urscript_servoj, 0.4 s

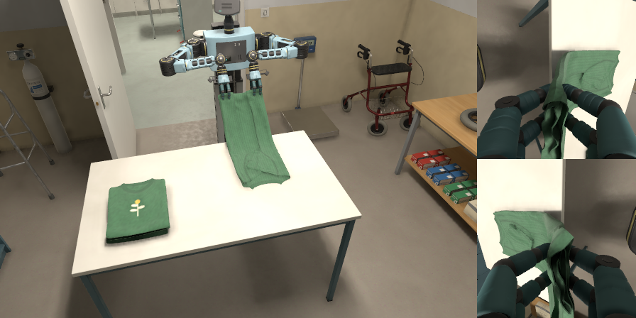R joints 87 44 -85 135 61 -92 -93, 422 -97 240, 49 2 -87, -87 -3 -49, 2, tips 18 -10 128, 19 8 129, -19 8 129, -19 -7 128. L joints 93 41 -91 135 64 -92 -85, 415 95 240, 48 2 -88, 87 3 48, 1, tips 19 11 128, 19 -6 129, -19 -8 129, -19 8 128. Torso joints 736. Base. Camera 2198 -351 1215, -77 14 -63, 20 98 -2
servoj([1.5134, 0.7633, -1.4863, 2.3518, 1.0610, -1.6112, -1.6177]) # right
rq_move(251) # right
set_thumb([0.018, -0.010, 0.128]) # right
set_index([0.019, 0.008, 0.129]) # right
set_middle([-0.019, 0.008, 0.129]) # right
set_ring([-0.019, -0.007, 0.128]) # right
servoj([1.6269, 0.7241, -1.5881, 2.3505, 1.1089, -1.5996, -1.4882]) # left
rq_move(253) # left
set_thumb([0.019, 0.011, 0.128]) # left
set_index([0.019, -0.006, 0.129]) # left
set_middle([-0.019, -0.008, 0.129]) # left
set_ring([-0.019, 0.008, 0.128]) # left
set_torso([0.736])
set_base([0.000, 0.000, 0.0000])

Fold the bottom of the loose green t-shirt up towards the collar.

servoj([1.5713, 0.7350, -1.3813, 2.2741, 1.3054, -1.6803, -1.6794]) # right
rq_move(255) # right
set_thumb([0.018, 0.009, 0.119]) # right
set_index([0.019, -0.021, 0.109]) # right
set_middle([-0.019, -0.021, 0.110]) # right
set_ring([-0.019, 0.020, 0.110]) # right
servoj([1.6826, 0.7166, -1.4870, 2.2811, 1.3487, -1.6408, -1.5625]) # left
rq_move(255) # left
set_thumb([0.018, -0.009, 0.119]) # left
set_index([0.019, 0.022, 0.110]) # left
set_middle([-0.019, 0.021, 0.109]) # left
set_ring([-0.019, -0.021, 0.109]) # left
